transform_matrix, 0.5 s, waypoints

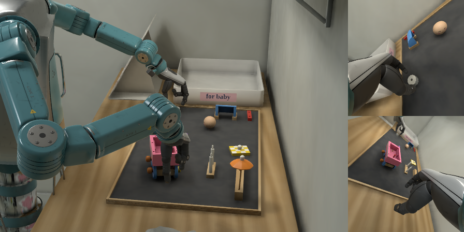R 434 -279 132, 0 0 -100, 57 82 0, 39, tips 15 9 124, 15 84 126, 6 44 74. L 535 440 45, 0 1 -100, -100 -9 0, 26, tips 15 -19 124, 16 -75 125, 6 -44 74. Base. Camera 251 -1559 791, 13 92 -37, 99 -13 1
right matrix: -0.820 0.573 -0.004 0.434 0.573 0.820 0.004 -0.279 0.006 0.001 -1.000 0.132; gripper: 0.039; thumb: 0.015 0.009 0.124; index: 0.015 0.084 0.126; middle: 0.006 0.044 0.074
left matrix: 0.088 -0.996 0.003 0.535 -0.996 -0.088 0.005 0.440 -0.005 -0.004 -1.000 0.045; gripper: 0.026; thumb: 0.015 -0.019 0.124; index: 0.016 -0.075 0.125; middle: 0.006 -0.044 0.074
base: 0.000 0.000 0.000

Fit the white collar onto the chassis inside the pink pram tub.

right matrix: -0.820 0.573 -0.005 0.434 0.572 0.820 0.004 -0.279 0.006 0.001 -1.000 0.131; gripper: 0.040; thumb: 0.015 0.009 0.125; middle: 0.006 0.044 0.075
left matrix: 0.089 -0.996 -0.004 0.535 -0.996 -0.089 0.002 0.439 -0.002 0.004 -1.000 0.027; gripper: 0.023; thumb: 0.015 -0.022 0.124; index: 0.016 -0.073 0.125
